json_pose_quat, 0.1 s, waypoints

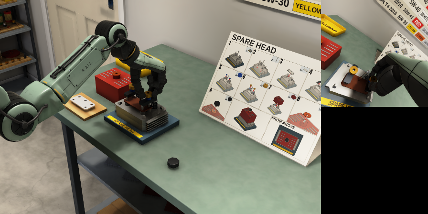R 732 128 138, 0 -1 -100, 100 -3 0, 16, tips 21 40 148, 31 75 149, 7 75 149, -13 49 73. Base. Camera 111 -810 785, 49 69 -53, 81 -58 0
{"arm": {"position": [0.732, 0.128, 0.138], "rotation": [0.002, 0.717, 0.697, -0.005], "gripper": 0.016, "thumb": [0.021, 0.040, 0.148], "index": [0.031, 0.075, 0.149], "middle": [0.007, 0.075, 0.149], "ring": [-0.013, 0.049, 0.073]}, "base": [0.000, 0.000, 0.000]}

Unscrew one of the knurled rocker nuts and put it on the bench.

{"arm": {"position": [0.732, 0.127, 0.140], "rotation": [-0.001, 0.492, 0.870, 0.000], "gripper": 0.001, "thumb": [0.020, 0.060, 0.141], "index": [0.029, 0.066, 0.147], "middle": [0.007, 0.066, 0.145], "ring": [-0.013, 0.050, 0.069]}}
